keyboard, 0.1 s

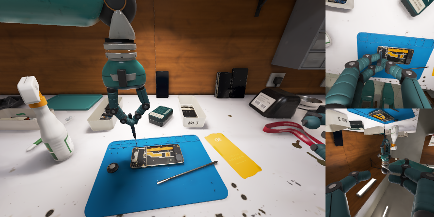R 220 115 142, -87 0 49, -49 1 -87, 33, tips 0 -26 130, 12 25 131, -12 24 131. L -83 175 264, -1 100 0, 99 1 16, 0, tips 0 9 145, 12 -7 147, -12 2 144. Base. Head -1 29. Camera 1047, 0 48 88, 100 0 0

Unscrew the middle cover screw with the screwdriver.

L> a1 w1 e12
